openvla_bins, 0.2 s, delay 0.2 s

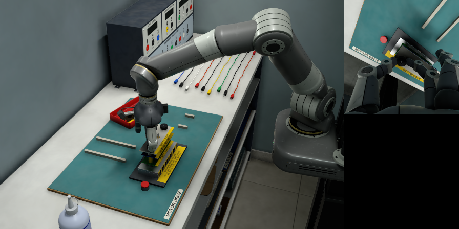R -76 100 1375, 1 83 56, -20 -54 81, 21, tips 0 -24 175, 30 95 176, 0 21 177, -30 95 176. Base. Camera 992, -1 -83 -55

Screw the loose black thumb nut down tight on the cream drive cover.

128 128 128 128 104 112 38 128 121 130 128 128 128 128 137 131 128 128 128 128 128 128
